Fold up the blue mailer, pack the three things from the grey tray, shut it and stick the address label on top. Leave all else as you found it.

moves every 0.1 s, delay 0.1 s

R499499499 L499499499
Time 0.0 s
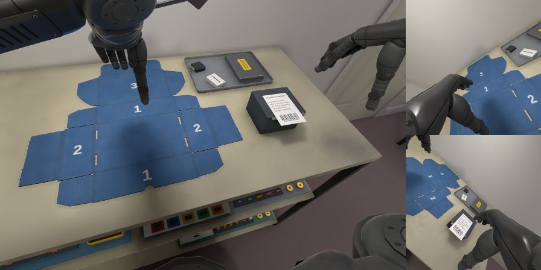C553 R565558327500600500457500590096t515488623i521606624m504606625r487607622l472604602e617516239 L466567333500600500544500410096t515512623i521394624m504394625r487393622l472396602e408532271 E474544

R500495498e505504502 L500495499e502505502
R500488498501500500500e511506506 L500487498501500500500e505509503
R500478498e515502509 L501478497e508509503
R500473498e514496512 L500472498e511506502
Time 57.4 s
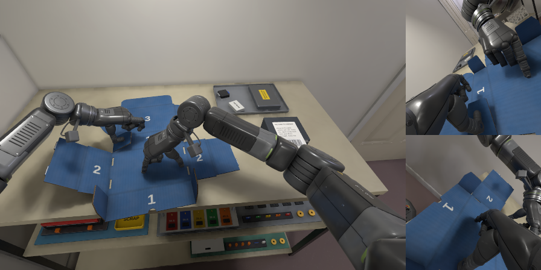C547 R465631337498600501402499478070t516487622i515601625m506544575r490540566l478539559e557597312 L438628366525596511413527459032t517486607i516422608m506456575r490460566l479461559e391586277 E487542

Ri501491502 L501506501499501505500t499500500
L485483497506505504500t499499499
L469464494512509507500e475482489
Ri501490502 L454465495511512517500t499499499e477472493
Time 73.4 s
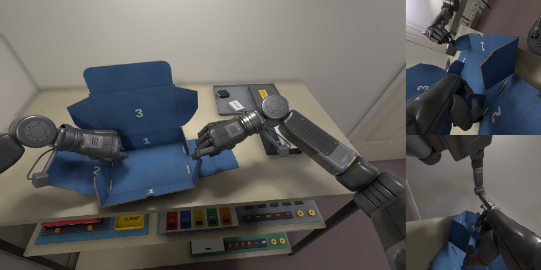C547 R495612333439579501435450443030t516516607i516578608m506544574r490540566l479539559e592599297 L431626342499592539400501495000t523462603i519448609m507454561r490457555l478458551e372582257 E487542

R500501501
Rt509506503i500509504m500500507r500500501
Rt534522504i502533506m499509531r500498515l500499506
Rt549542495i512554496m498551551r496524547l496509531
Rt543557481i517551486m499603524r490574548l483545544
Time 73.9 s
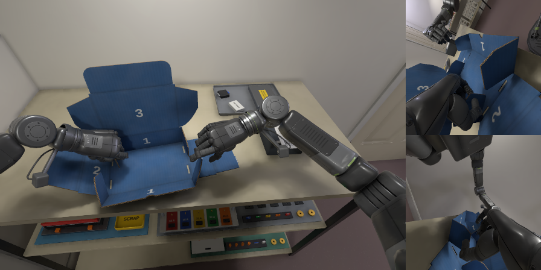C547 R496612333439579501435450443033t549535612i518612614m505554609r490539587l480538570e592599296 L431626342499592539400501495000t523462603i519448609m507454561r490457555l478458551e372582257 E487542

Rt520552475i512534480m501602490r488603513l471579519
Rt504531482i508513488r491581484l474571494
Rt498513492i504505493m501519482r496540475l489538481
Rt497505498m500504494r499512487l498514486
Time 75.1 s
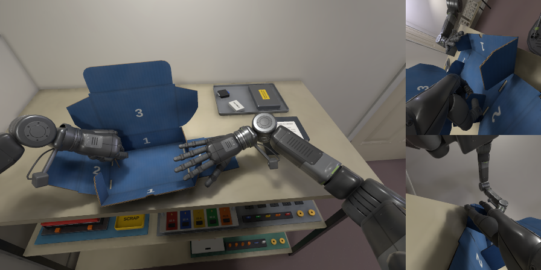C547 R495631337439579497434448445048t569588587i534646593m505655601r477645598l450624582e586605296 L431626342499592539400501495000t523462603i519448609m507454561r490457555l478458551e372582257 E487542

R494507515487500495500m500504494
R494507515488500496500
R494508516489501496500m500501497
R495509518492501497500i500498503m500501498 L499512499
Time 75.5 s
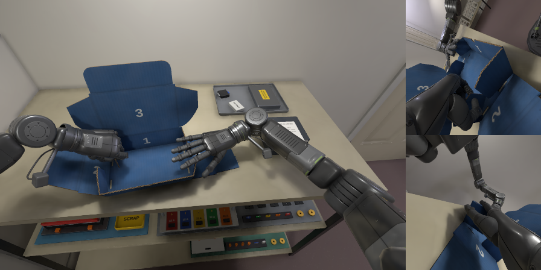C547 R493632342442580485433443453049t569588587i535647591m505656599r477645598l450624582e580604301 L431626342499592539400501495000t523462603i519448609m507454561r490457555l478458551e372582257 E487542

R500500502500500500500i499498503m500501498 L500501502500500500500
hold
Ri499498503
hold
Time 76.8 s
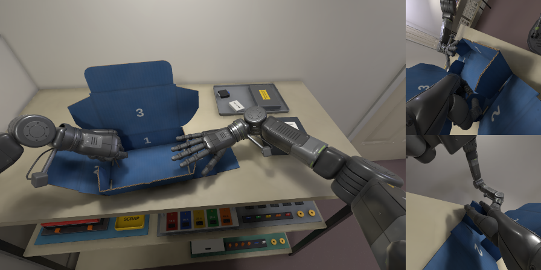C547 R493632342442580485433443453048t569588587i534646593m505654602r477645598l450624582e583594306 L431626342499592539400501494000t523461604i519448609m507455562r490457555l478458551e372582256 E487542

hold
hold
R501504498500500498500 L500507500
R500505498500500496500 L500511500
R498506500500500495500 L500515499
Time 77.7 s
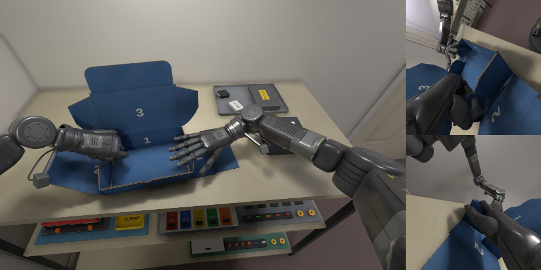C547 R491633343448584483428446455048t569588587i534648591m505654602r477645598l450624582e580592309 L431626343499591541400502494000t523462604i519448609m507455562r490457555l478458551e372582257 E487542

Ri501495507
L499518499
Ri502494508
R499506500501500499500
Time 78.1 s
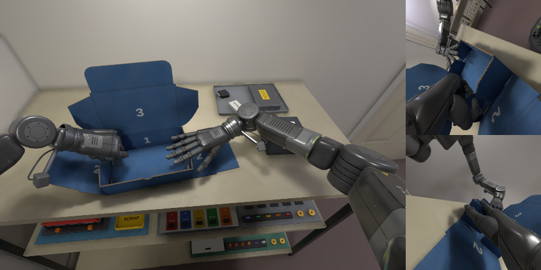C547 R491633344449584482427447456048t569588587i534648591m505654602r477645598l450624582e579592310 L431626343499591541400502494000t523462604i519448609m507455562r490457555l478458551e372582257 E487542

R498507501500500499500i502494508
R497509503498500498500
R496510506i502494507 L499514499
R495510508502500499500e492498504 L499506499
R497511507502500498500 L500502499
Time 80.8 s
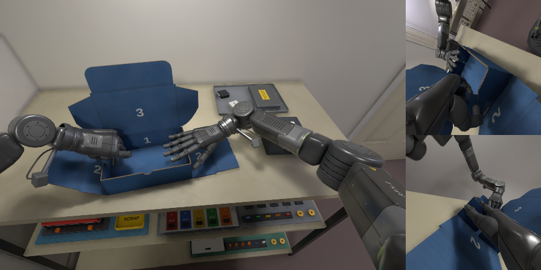C547 R488635347452585480425448459048t569588587i534647592m505654602r477645597l451623583e573591312 L431626342499592540400501495016t519475607i517432608m507456568r490459561l478460555e372582257 E487542

Ri501494505l499500499 Lt499499500m499500511l500501504
Ri501496504l500499500 Lm500499509r500500502
Ri502496504l500499500 L497504502m500499508r500500501
L496493500
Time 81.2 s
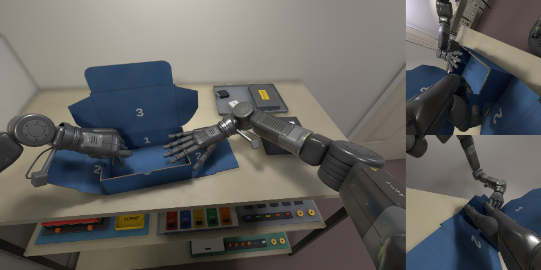C547 R488636348452586482425449458046t569588587i533643595m505654602r477645597l450626578e574591312 L431624342499592540400501495014t517474606i517432608m506456576r490460566l478461559e371582258 E487542

Rl500498501 L494478496497499499500
Ri502497505l500498502 L486462491493498496500m500500503
Ri502497505 L478453485488495492500m500501497
Rl499497502 L467450481481493487500m500501496e488477489
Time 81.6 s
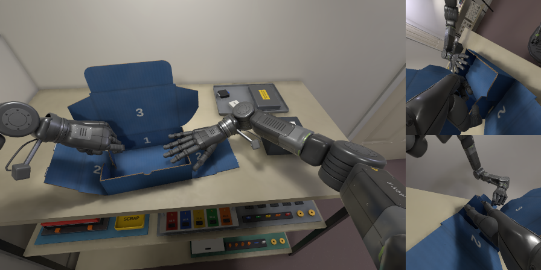C547 R488636347452586482425449458048t569588587i534647591m505654602r477645597l450627577e574591311 L426612337502595532401505491014t517474606i517432608m506457581r490460566l478461559e369576255 E487542

Ri502495507 L460453479478492484500m500501496
L451465478480493486500m500501498
L444481477485495489500m500500498
R501522496i502492511l499498502 L439498478491497493500
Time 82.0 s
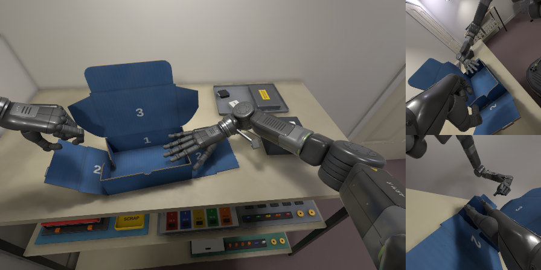C547 R488636347452586481425449458049t569588587i535649588m505654602r477645597l450626578e574591312 L411598328517598510404519480014t517474606i517432608m506458577r490460566l478461559e365571250 E487542

Ri502491512 L438511480497499496500e491497477
Ri501490513 L437518480m500499499
Ri501489514 L440517481500500499500
Ri501488514l499499500 L462511489
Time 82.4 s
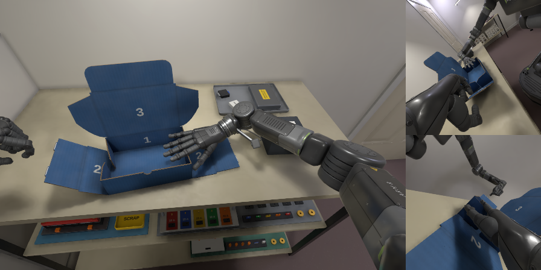C547 R489635347452586481425449459048t569588587i534648590m505654602r477645597l450626579e574591312 L384602318523597506406524477014t517474606i517432608m506457575r490460566l478461559e361569239 E487542

Ri501489513 L485505497
hold
Ri502492510
Rl500499500
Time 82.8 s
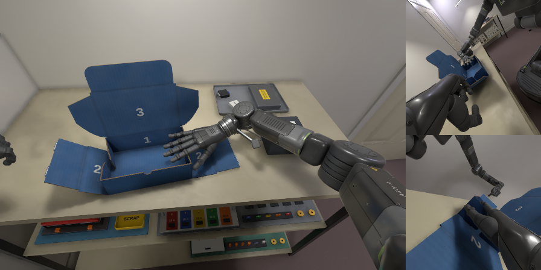C547 R488635347452586481425449459048t569588587i534646592m505654602r477645597l450626578e574591312 L380603317523597506406524477014t517474606i517432608m506456575r490460566l478461559e361570239 E487542

Rl500499500
Rl500499499
L501501504
Ri501488514
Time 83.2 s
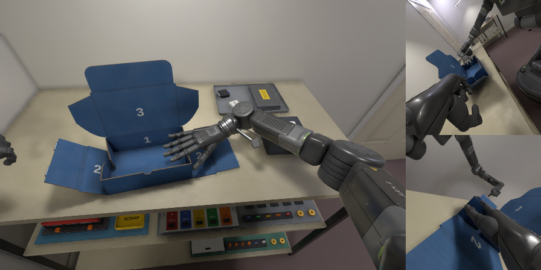C547 R488635347452586480425448459048t569588587i535648591m505654602r477645597l450626578e574591312 L380603317523597506406524477014t517474606i517432608m506456575r490460566l478461559e361570239 E487542

Rl499499499
Ri501488514l499499499
Rl499500499
Ri501488514
hold
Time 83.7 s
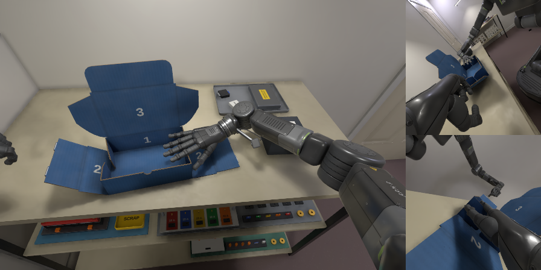C547 R488635347452586480425448459048t569588587i534647591m505654601r477645597l450626578e574591312 L380603317523597506406524477014t517474606i517432608m506456575r490460566l478461559e362570240 E487542

Rl499500498 Lt500503505i500496506m500500504
Ri501486515l499500498 Lt500512514i498485515m499498520
Ri501486516l499500498 Lt500526517i503472516m499477541
Lt500531512i505470509m500445544
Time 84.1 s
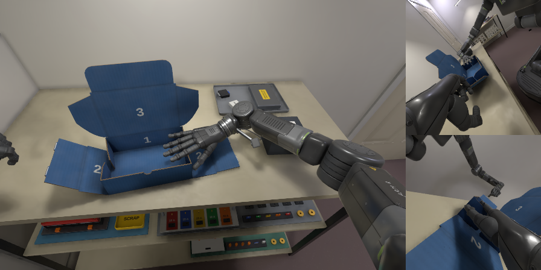C547 R488635347453585479425448459047t569588587i534645594m505654601r477645597l450627577e574591312 L380603317523597506406524477027t518481616i516421620m505457588r490460566l478461559e362570240 E487542

Rl499499499 Lt500525503i506482502m500447528
Lt498513499i505491499m501460508
Lt498506498m501483500
Ri500486516
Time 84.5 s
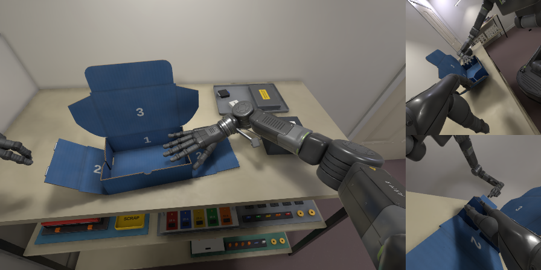C547 R488635347453585479425448459048t569588587i535647592m505654601r477645597l450627578e574591312 L380603317523597506406524477096t516510624i523395625m506398626r490460566l478461559e362570240 E487542

hold
Ri500485516 Lm500499500
Rl499500499 Lt500498501m500500499
L502505503500500499500t499488502i500506501m500506500
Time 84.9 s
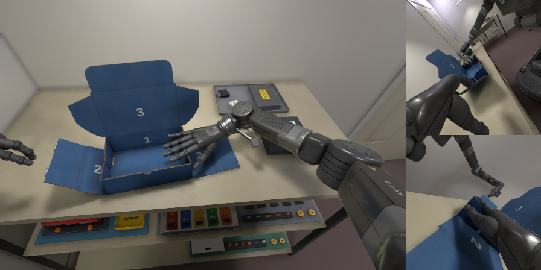C547 R488635347453586479425448459047t569588587i534644595m505654601r477645597l450627578e574591312 L380603317523597506406524477096t516512623i524394624m506394625r490460566l478461559e362570240 E487542

L505511504500500498500t500483502i500511501m500512500
Ri501490510 L507516504500500498500i500512500m500513500
Ri501491509 L508517504500500498500t500490500i500511500m500512500
Ri501492509 L508517504501500498500t500490499i500512500m500512500
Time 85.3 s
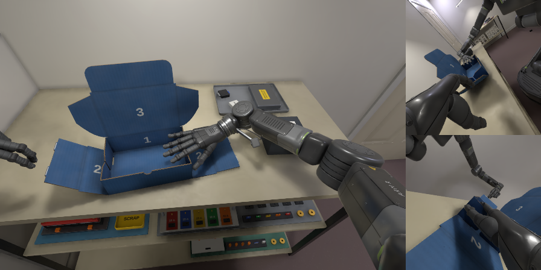C547 R488635347453586479425448459046t569588587i534643597m505654601r477645597l450627577e574591312 L382608318525597506406526477074t516496625i524407625m506407625r490460566l478461559e362572240 E487542

L508517504500500497500t500490499i500513500m500512500
Ri501492509l499499500 L507517504500500497500t500495500i500505500m500506500
Ri501491511l499499500 L507517504500500498500t500497500i500505500m500505500
L510515505501500496500t500496500m500502500
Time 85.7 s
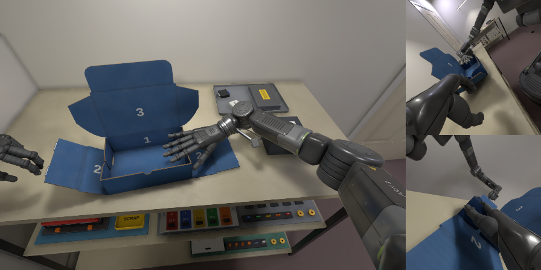C547 R488635347453586479425449459047t569588587i534646593m505654601r477645597l450627577e574591312 L384614319529596507407530477053t515486624i524419625m506418625r490460566l478461559e363575240 E487542

Rl499499500 L515513506502500493500t501481497i499510499m500509498r500500498l501499498e503507502
L521506507503500490500t500497500i500502500m500502500r500501500l501500500
L525496507503500488500t499504500i500499500r500500501
L529488508503500487500t499510501m500496501r500500501
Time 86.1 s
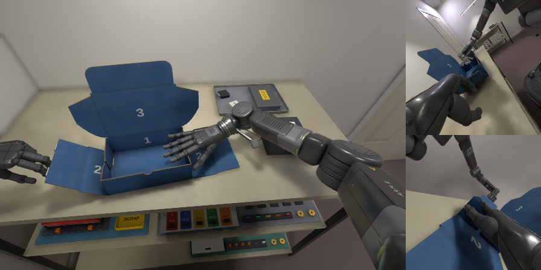C547 R488636347453586479425449459048t569588587i535647591m505654601r477645597l450627577e573591312 L390619321537592509410538478035t516475623i523426625m506425624r490460565l479461558e364578241 E487542

Ri500488514 L531484509502500489500
Rl500499500 L533483510502500492500m500499500
Ri500488514l500499501 L535483511501500495500
L536487510e501500506
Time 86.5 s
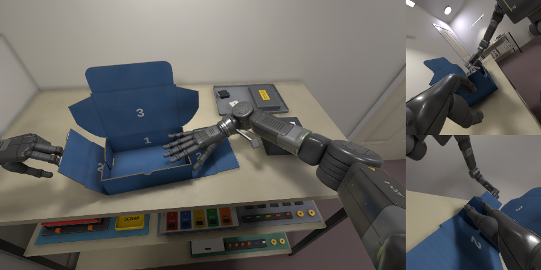C547 R488636347453586479425448459048t569588587i534646593m505654601r477645597l450627577e573591312 L405612324551585513417553480048t515485624i523422625m506422625r490460566l479461559e365581242 E487542

L538491511e502499508
Ri501488514l499499500 L536496510499500502500e503499509
Rl499499500 L533501510499500504500e504501511
Rl499499500 L527505508499500504500e504502510
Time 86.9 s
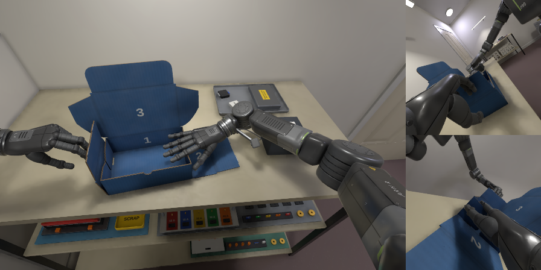C547 R488636347453586479425448459048t569588587i534647592m505654601r477645597l450626578e573591312 L419608327551585512417552480047t515485624i523422625m506422625r490460566l479461559e366581245 E487542

Ri500486515 L522507507499500503500
Rl499499499 L519510506499500504500
Ri500486515 L519515506499500506500i501496501
L519518507498500509500i501495501m501498501
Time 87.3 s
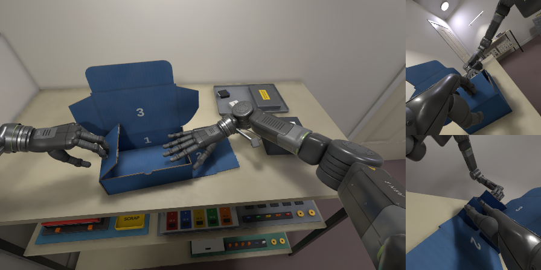C547 R488635347453585478425448459048t569588587i534647592m505654601r477645597l450625579e574591312 L427611330546588511414547479046t515485624i523425625m506423625r490460566l479461559e368582249 E487542

Ri500486514l500501498 L516521508497500512500i501495501
Rl500501497 L510516507497500510500i500498500
Ri501487514l500501497 L504510504498500506500i500501500m500499501
Ri501486513l500501497 Lm499500501
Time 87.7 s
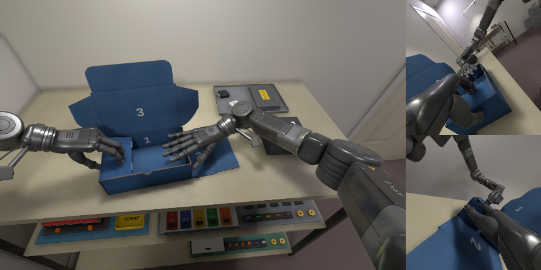C547 R488635347453585478425448459047t569588587i534646593m505654601r477645597l450626579e573591313 L432617331535593509409536478050t515485624i524420626m507421625r490460566l479461559e370582253 E487542

Ri501487513l500501497
Ri500488511l500501497 L500504502
Ri500491509 Lt500499500
Rl499499500 L500504502499500502500t500498500i500502499
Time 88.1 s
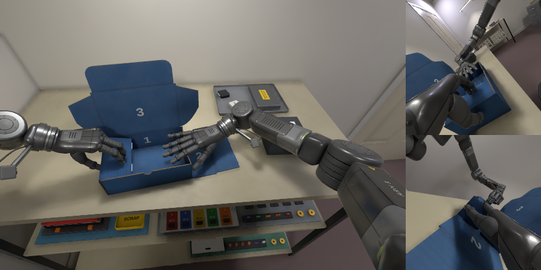C547 R488636347453586480425449459045t569588587i534641597m505654601r477646597l450628575e573591312 L432618331533594508409535478050t515486624i524421626m506420626r490460566l479461559e370582253 E487542

Ri500492508l499498501 L501509503497500511500t501492499i499505499m500504499r500500499l500500499
Ri500492509 L503513505495500519500r500500498
Ri501493508l500498502 L503513505493500525500m500504499l500499498e507480524
Ri501494508l500498502 L502511504493500527500t500494500r500499498
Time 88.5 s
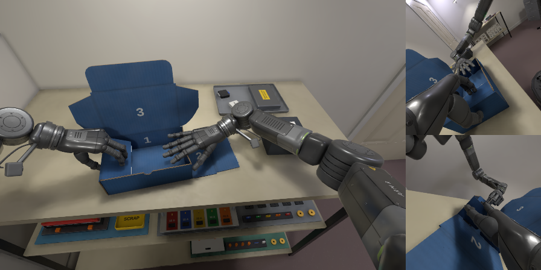C547 R488636347453586480425449458046t569588587i534643596m505654601r477646597l449628575e574591312 L432620332517598504404518477044t516483624i523425625m506423625r490460565l479461558e371577259 E487542

Ri501493509l500498502 L501508503494500526500t499494500i500502500m500502500
Ri501493509l500498502 L500507502494500523500i500503500m500502500
Ri501492510l500498502 L499506501495500517500t499494499i500503500m500503500
L498505501497500512500t499493499i500503500m500504500
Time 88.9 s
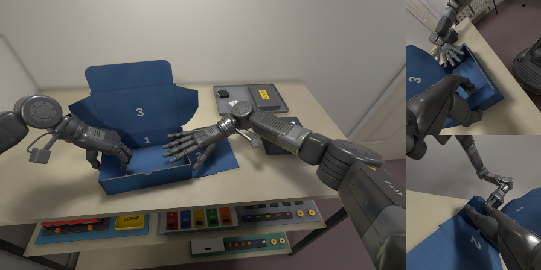C547 R488636347453586480425449458049t569588587i535648590m505654601r477646596l450627577e573591312 L431623332484599496404484477038t515479624i523427625m506425624r490459563l479460557e375571267 E487542

Ri500489514 L496504501t499493499i500503500r500500499
L496502501t500492499i500504500m500504500l500500499
Ri500488515l500499501 L495502501t500492499i500505500m500505499
Ri500487516 L496502501t500491499i500506499m500506499r500500499
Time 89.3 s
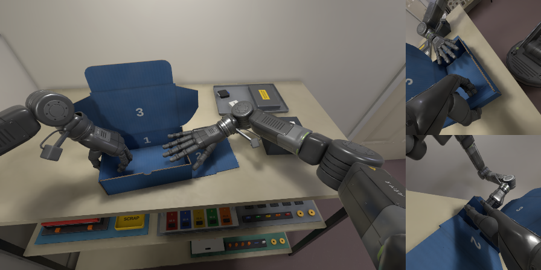C547 R488635347453586480425449458049t569588587i535649589m505654601r477646596l450626578e573591312 L430624332477597495405476478031t515475623i523429625m506428625r490459563l479460557e376570268 E487542

L496501501t500491498i500508498m500506498
Ri500486516l500499500 L497500501t500491498i499509498m500506499r500500499
L497501501t500490498i499508499m499506499l500500499
Ri500486515 L498501501t500490498i499508499m499506499
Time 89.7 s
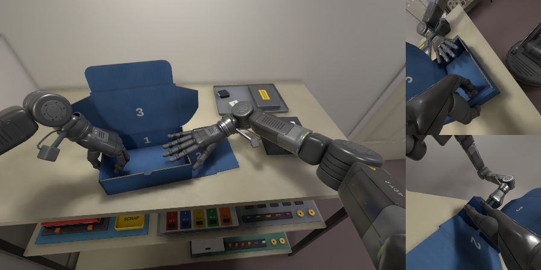C547 R488635347453586479425449459047t569588587i534646593m505654601r477646596l450626578e573591312 L429624331477597495405476478020t515469623i524434624m506434624r490459562l478460556e375570267 E487542

Rl500500499 L498500501t501489497i499508498m500506498r500500499
Ri500490511l500500499 Lt501488497i499509498m500506499
Ri500491510 Lt501487496i499509497m500506498l501500499
Ri500492510 Lt501486496i499509498m500505499r500499499
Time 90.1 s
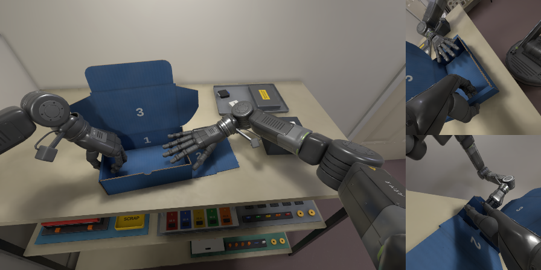C547 R488635347453586480425449458047t569588587i534644595m505654601r477646596l450626578e573591312 L428624331477597495406476478011t515465622i523439624m506439623r490459561l478460555e375570267 E487542

Ri500491510 Lt501485495i499509498m500505499
Lt501483494i499508498m500505499
Ri500490512 Lt501482493i499509497m500505498
Rl500499500 Lt502481492i499510496m500506498r499500499l500499499
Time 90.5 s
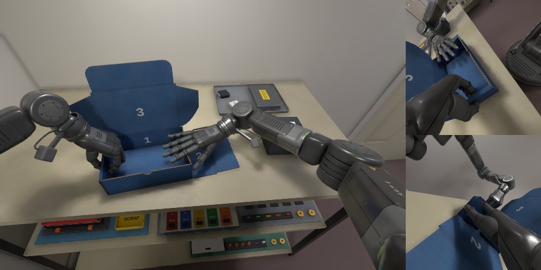C547 R488636347453586480425449458047t569588587i534645594m505654601r477646596l450627577e574591312 L428624331477597495406476477006t515463622i523442624m506442623r490458560l479460554e375570267 E487542

Rl500499500 Lt502479492
Lt502478491i498511496m499507498r500499498l500499498
Lt502479492r500499498
Ri500487516 Lt501482493i498509497m499505498r500499498l500499498
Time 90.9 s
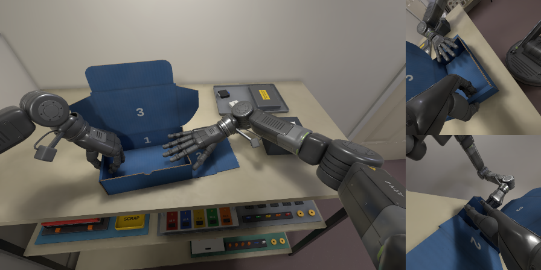C547 R488635347453586479425449459049t569588587i535648590m505654601r477646596l450627578e574591312 L428624331477597495406476477005t515463623i523443624m506443624r490458558l478459553e375570267 E487542

Ri500486516 Lt501483494i499508497m500504499r500499498
Ri500486516 Lt501484494m500503499
Lt501485495i499507498
Lt502479491i498510496m500506497
Lt503470485i497515494m499511495
Lt503469484i497515493r500501500
Ri500489512l499499500 Lt504467484i497517493m499512495
